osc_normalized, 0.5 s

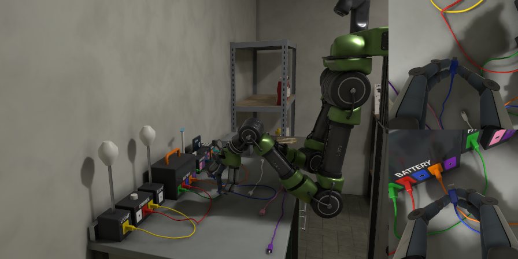R 569 121 66, 59 -19 -79, -31 -95 -1, 9, tips 0 -12 144, 12 13 146, -12 15 145. L 464 317 85, 20 25 -95, 79 -61 0, 9, tips 0 14 144, 12 -12 146, -12 -12 146. Base. Camera 148 1360 526, 36 -91 -20, -93 -36 -4

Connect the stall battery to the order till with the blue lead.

[0.095, 0.207, -0.039, -0.067, -0.081, 0.164, 1.00, 0.000, -0.015, 0.015, 0.000, 0.012, 0.012, 0.000, 0.009, 0.009, -0.004, 0.020, -0.009, 0.024, -0.012, -0.031, 1.00, 0.000, 0.000, 0.000, 0.000, 0.002, -0.006, 0.000, 0.003, -0.007, 0.000, 0.000, 0.000]
